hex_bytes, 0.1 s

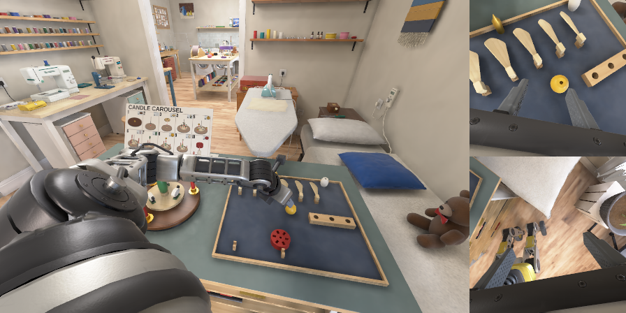R 405 84 -166, 0 100 0, 64 0 -77, 110. L 159 466 440, 46 81 37, 63 -1 -77, 61. Base. Head 50 34. Camera 539, 0 56 83, 100 0 0

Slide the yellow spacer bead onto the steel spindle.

8008008008008008000008288608628337EE7CF71C800800800800800
